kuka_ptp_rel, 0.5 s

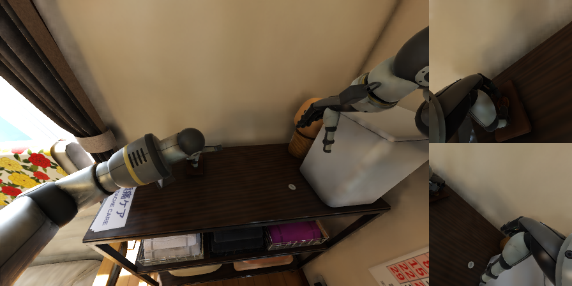R joints 80 69 -25 135 -108 100 -129, 533 -271 221, 0 0 -100, 100 0 0, 81, tips 13 -10 103, 18 89 104, 3 90 105, -11 90 102, -24 88 86. L joints 86 24 -71 102 29 -95 77, 671 29 16, 0 0 -100, -98 -19 0, 10, tips 14 -23 91, 15 -54 92, 6 -37 54, -9 -35 48, -18 -35 44. Torso joints 170. Camera 276 -9 416, 78 -8 -62, -10 -99 0

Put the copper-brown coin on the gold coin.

L: PTP_REL {A1 -0.36, A2 0.04, A3 -0.13, A4 -0.29, A5 -0.13, A6 0.63, A7 -0.36}
L: GRIP(0.0)
L: SET_thumb({thumb_x -0.8, thumb_y 0.7, thumb_z 1.0})
L: SET_index({index_x -0.6, index_y -1.3, index_z 0.5})
